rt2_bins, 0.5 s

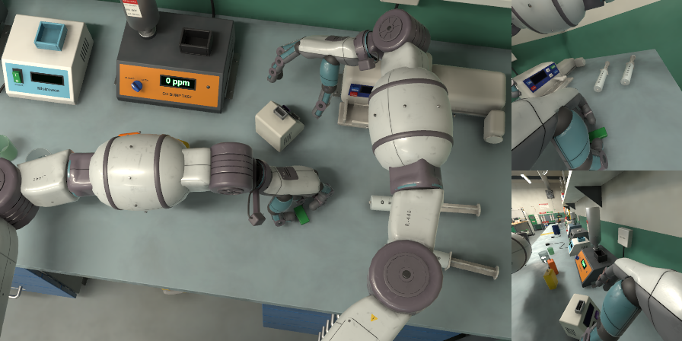R 889 -253 120, -47 34 -81, 59 81 0, 99, tips 21 -2 153, 30 117 155, 5 118 154. L 665 -297 8, -23 -15 -96, -57 82 0, 18, tips 24 -31 133, 25 -85 135, 9 -54 93. Camera 267 -279 1312, 34 7 -94, 15 -99 -2

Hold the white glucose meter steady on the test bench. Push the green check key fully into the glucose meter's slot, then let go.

0 128 128 128 128 128 128 43 128 128 128 128 128 128 128 128 128 129 129 130 105 161 126 215 128 128 128 128 128 128 128 128 128
